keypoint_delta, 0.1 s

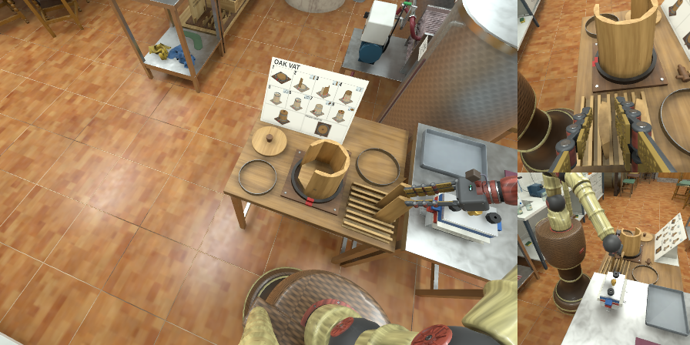R 507 744 272, -67 72 18, 36 10 93, 31. Base. Camera 1756, 0 90 44, 100 0 0

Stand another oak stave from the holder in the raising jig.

R499524497500499499500499499 B500500500
